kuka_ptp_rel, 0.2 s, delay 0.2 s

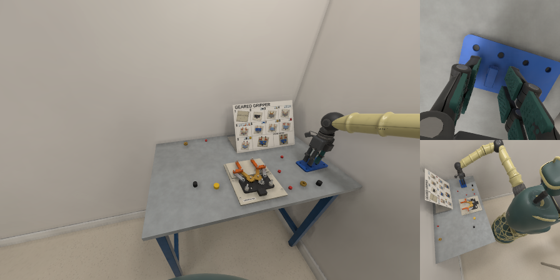R joints 138 56 24 95 115 67 1, 731 -534 52, 0 1 -100, 31 -95 -1, 36. Torso joints 559. Base. Camera 139 2 575, 82 3 -57, 4 -100 0

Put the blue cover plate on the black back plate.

; hold
